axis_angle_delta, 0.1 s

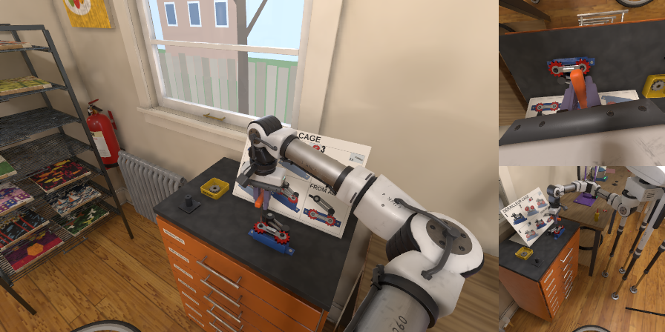R 738 -114 148, 1 0 -100, 52 85 0, 15. Base. Head -8 33. Camera 258 -12 594, 83 -12 -55, -14 -99 0

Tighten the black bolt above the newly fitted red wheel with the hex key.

position: 0.0 -0.1 -0.1; rotation: -0.02 0.00 1.00 28.0; gripper: 0.0
base: 0.0 0.0 0.0
